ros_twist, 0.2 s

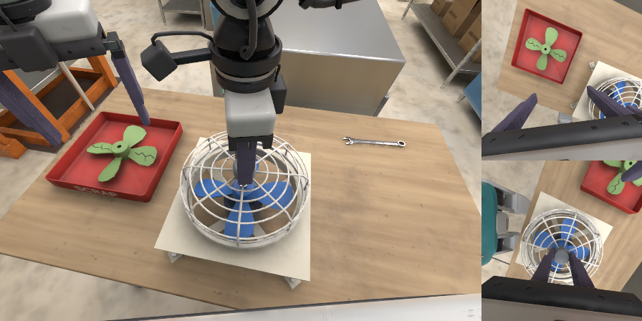R 359 -25 188, 0 0 -100, 100 2 0, 39. L 421 206 237, 0 0 -100, 26 -97 0, 128. Base. Head -4 53. Camera 144 -5 491, 60 -4 -80, -7 -100 0

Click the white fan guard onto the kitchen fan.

right_twist: {linear: {x: 0.001, y: 0.005, z: -0.018}, angular: {x: 0.00, y: 0.00, z: 0.00}}
right_gripper: {position: 0.023}
left_twist: {linear: {x: 0.000, y: 0.000, z: 0.000}, angular: {x: 0.00, y: 0.00, z: 0.00}}
left_gripper: {position: 0.128}
cmd_vel: {linear: {x: 0.000, y: 0.000}, angular: {z: 0.00}}
head: {pan: 0.00, tilt: 0.00}
